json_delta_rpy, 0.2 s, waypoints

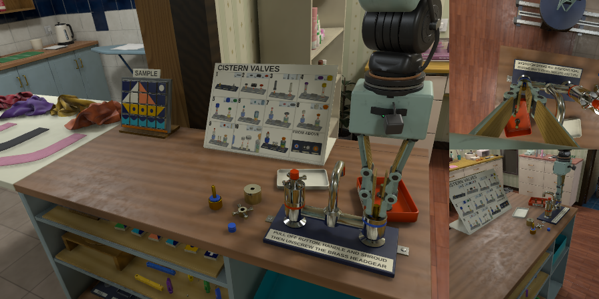R 745 -313 970, 0 0 -100, 0 100 0, 10. Camera 141 -331 1399, 77 45 -46, 46 -88 -10

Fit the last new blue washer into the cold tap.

{"arm": {"position": {"x": 0.2, "y": 0.2, "z": -2.0}, "rotation": {"roll": 0.1, "pitch": 0.0, "yaw": 0.0}, "grip": 0.00}}
